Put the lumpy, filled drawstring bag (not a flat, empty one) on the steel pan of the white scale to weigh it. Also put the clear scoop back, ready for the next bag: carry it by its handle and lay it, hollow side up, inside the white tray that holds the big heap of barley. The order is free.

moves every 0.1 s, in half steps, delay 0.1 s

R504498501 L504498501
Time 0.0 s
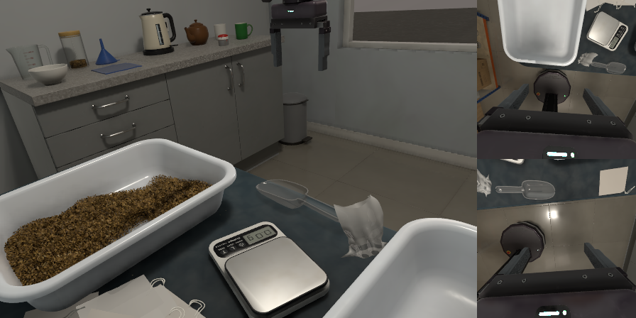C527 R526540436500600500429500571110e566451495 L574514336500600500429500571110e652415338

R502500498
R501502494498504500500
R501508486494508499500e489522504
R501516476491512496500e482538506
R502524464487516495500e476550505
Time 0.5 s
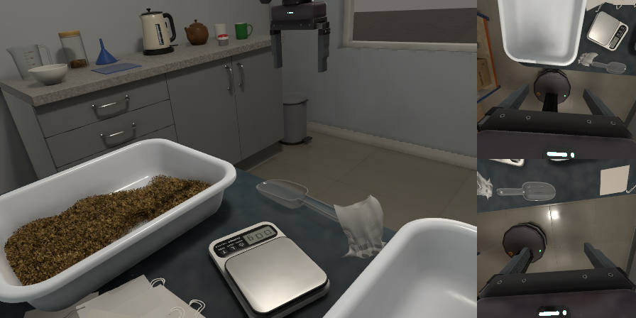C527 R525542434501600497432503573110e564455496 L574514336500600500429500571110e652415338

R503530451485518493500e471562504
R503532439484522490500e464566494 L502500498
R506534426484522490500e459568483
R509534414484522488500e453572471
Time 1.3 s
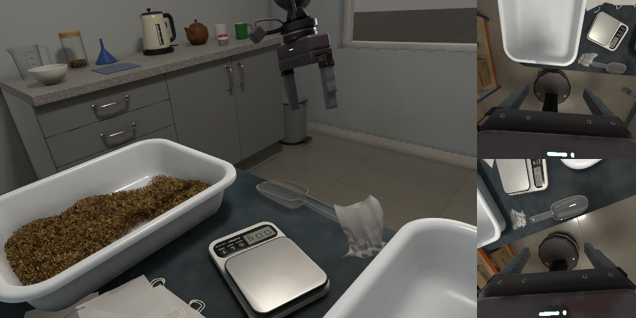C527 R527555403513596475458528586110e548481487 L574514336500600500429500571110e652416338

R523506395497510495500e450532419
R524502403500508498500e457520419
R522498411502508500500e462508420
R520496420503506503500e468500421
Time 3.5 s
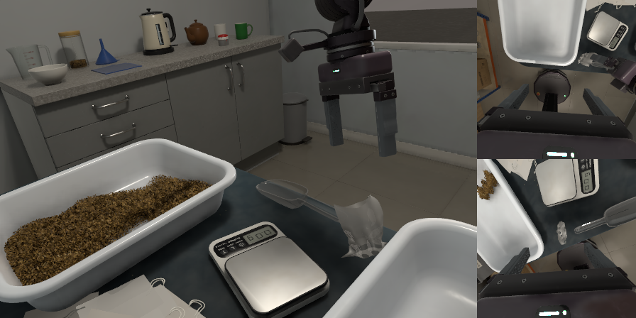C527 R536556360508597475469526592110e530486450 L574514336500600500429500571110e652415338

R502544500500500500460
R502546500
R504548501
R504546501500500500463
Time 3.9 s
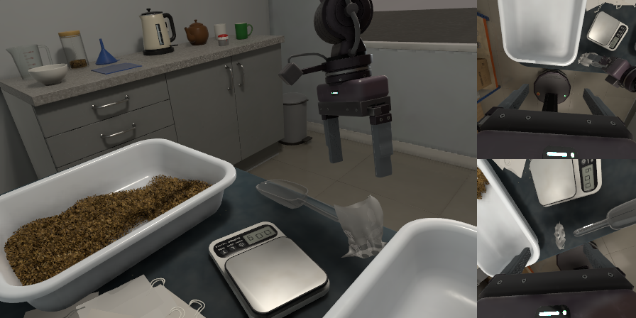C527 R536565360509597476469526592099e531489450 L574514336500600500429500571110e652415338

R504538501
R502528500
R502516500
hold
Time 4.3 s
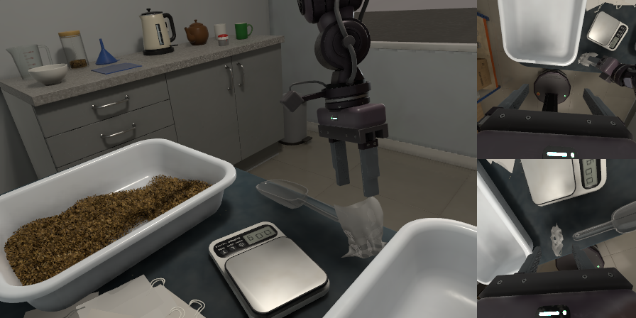C527 R536574360509597476469526592062e531492449 L574514336500600500429500571110e652415338

hold
hold
R505522495500506502500
R506544489500510502464
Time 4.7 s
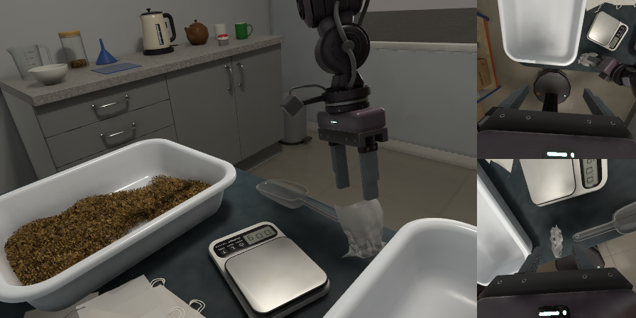C527 R536576360508597475470526592062e531493449 L574514336500600500429500571110e652415338

R507546487500506500500
R506534489e500510482
R505518495
hold
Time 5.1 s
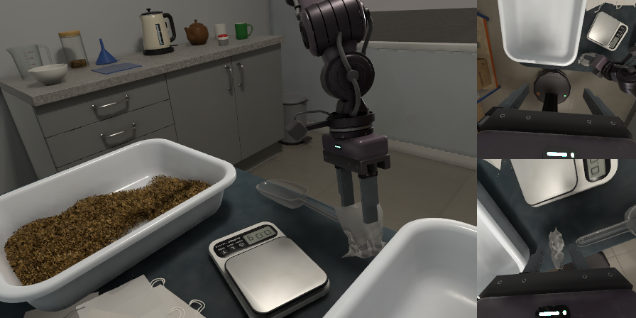C527 R537585358507597475473526593044e532496446 L574514336500600500429500571110e652415338

hold
R504498501500500500490
R502498500500500500490
R502498500500500500492
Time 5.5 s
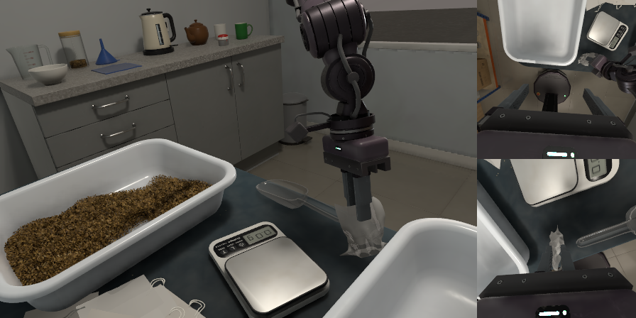C527 R537585358507597475473526593016e532496446 L574514336500600500429500571110e652415338

R502498500500500500492
R502498500500500500492
hold
R504498501500500502495
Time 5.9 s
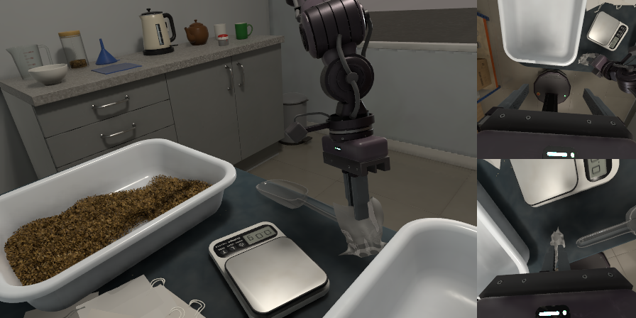C527 R537585358508597475473526593006e532496446 L574514336500600500429500571110e652415338

hold
R502498500500500500500
hold
hold
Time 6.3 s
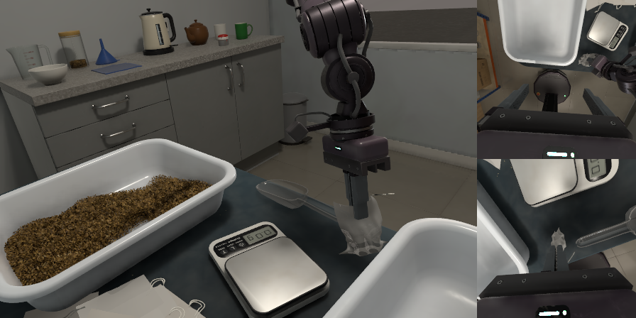C527 R537585358507597475473526593002e532496446 L574514336500600500429500571110e652415338

hold
hold
hold
hold
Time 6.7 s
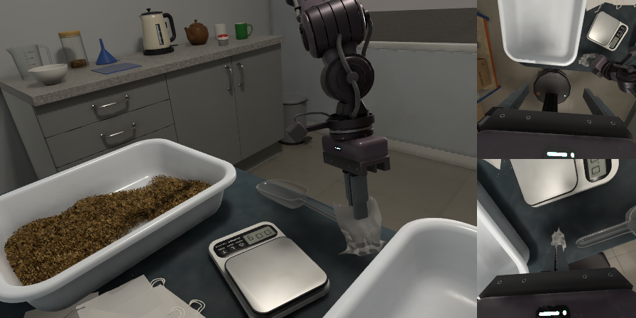C527 R537585358507597475473526593002e532496446 L574514336500600500429500571110e652415338

hold
hold
hold
hold
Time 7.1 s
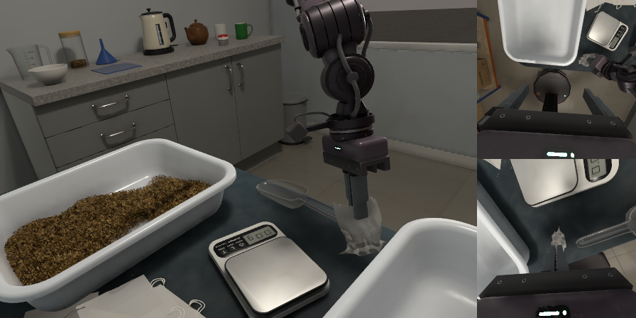C527 R537585358507597475473526593002e532496446 L574514336500600500429500571110e652415338

hold
R502480498
R500458498498500500500
R490434492490500498500
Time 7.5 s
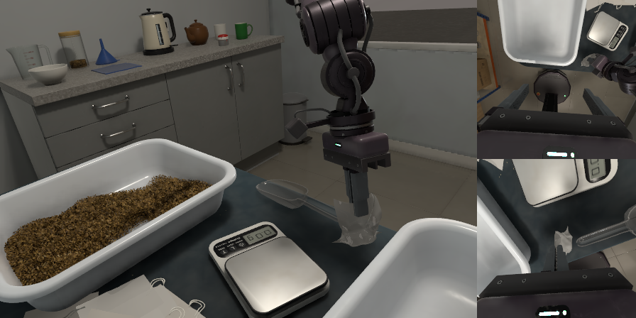C527 R537581357507596474473527593002e531495447 L574514336500600500429500571110e652415338

R477422483480502496500
R455432472475502492500
R435452461473500492500
R421472452473500492500e498498491
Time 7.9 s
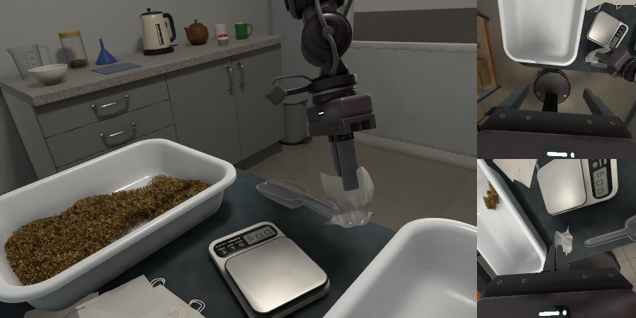C527 R527567351512590458476543587002e532492452 L574514336500600500429500571110e652415338

R419488451473502494500e498506483
R419494451473502494500e497510475
R422500454473502494500
R431508460475502494500
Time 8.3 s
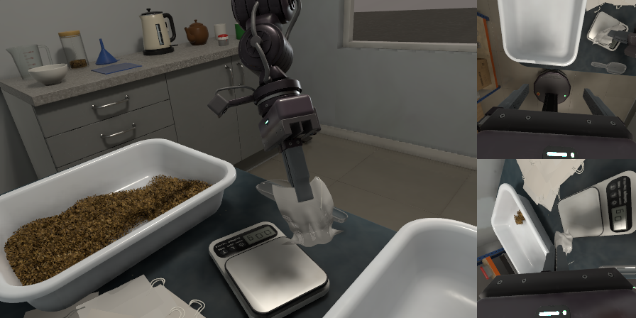C527 R508566340516579441479561576002e531494447 L574514336500600500429500571110e652415338

R445518469479502495500
R469526481486502497500
R488526491492500498500
R498516498
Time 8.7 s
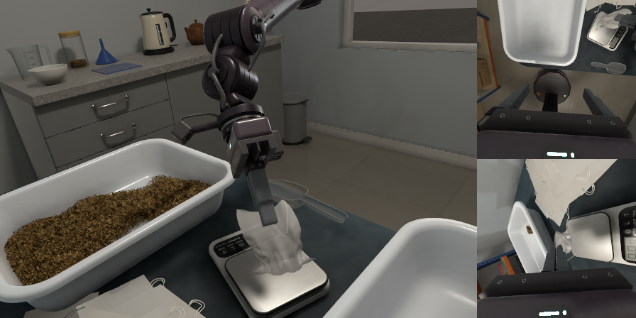C527 R500571336519571432482570569002e532498442 L574514336500600500429500571110e652415338

hold
hold
hold
hold
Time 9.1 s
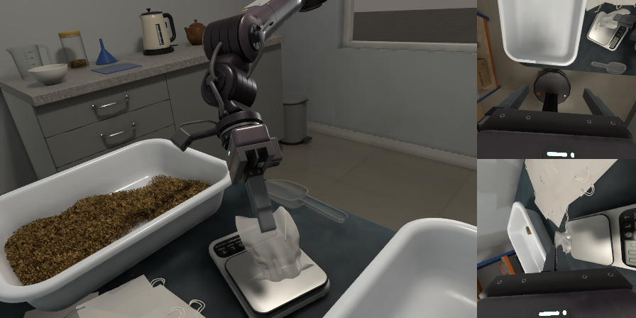C527 R500571336518571432482571569002e532499441 L574514336500600500429500571110e652415338

hold
R504498501
hold
hold
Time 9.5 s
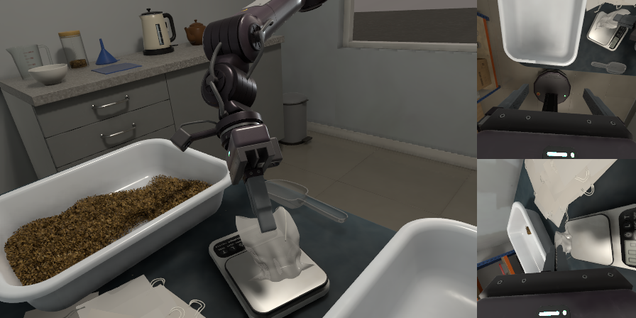C527 R500572336519571432482570569002e532499441 L574514336500600500429500571110e652415338

hold
hold
hold
hold
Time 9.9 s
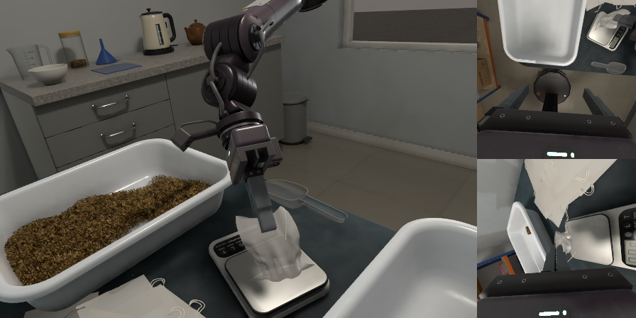C527 R500572336519571432482570569002e532499441 L574514336500600500429500571110e652415338

R502512500
R502528498
R502532498
R500528498
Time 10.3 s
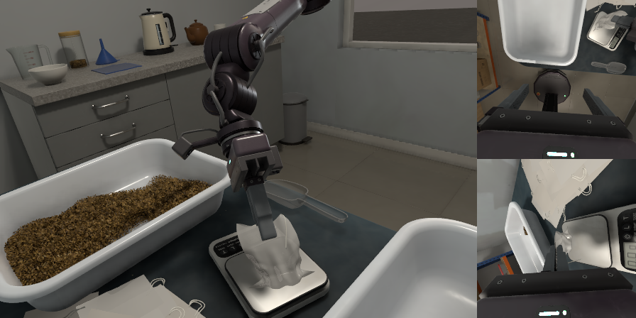C527 R500576336519571432482570569002e532500440 L574514336500600500429500571110e652415338

R502520500
R504514501
hold
hold
